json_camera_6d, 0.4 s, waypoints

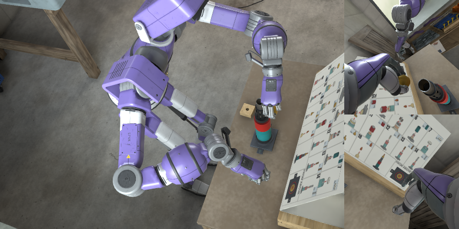R 283 210 1417, 24 52 82, 91 19 -38, 43, tips 15 7 124, 15 86 125, 7 44 75, -10 40 66. L 341 -18 1412, 33 54 77, 24 -84 49, 28, tips 15 -22 124, 24 -65 125, 7 -65 125, -10 -43 56. Base. Camera 1527, -23 -52 -82
{"right": {"position": [0.283, 0.210, 1.417], "rotation": [0.351, -0.835, 0.423, 0.906, 0.188, -0.379], "gripper": 0.043, "thumb": [0.015, 0.007, 0.124], "index": [0.015, 0.086, 0.125], "middle": [0.007, 0.044, 0.075], "ring": [-0.010, 0.040, 0.066]}, "left": {"position": [0.341, -0.018, 1.412], "rotation": [-0.911, -0.024, 0.411, 0.242, -0.839, 0.487], "gripper": 0.028, "thumb": [0.015, -0.022, 0.124], "index": [0.024, -0.065, 0.125], "middle": [0.007, -0.065, 0.125], "ring": [-0.010, -0.043, 0.056]}, "base": [0.000, 0.000, 0.000]}

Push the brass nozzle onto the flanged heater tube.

{"right": {"position": [0.283, 0.209, 1.417], "rotation": [0.350, -0.839, 0.417, 0.904, 0.186, -0.384], "gripper": 0.043, "thumb": [0.014, 0.007, 0.124], "index": [0.016, 0.086, 0.126], "middle": [0.007, 0.044, 0.074], "ring": [-0.010, 0.041, 0.065]}, "left": {"position": [0.305, -0.060, 1.417], "rotation": [-0.924, 0.005, 0.383, 0.202, -0.844, 0.497], "gripper": 0.014, "thumb": [0.017, -0.042, 0.119], "index": [0.022, -0.056, 0.122], "middle": [0.006, -0.056, 0.122], "ring": [-0.010, -0.042, 0.056]}, "base": [0.000, -0.001, 0.000]}
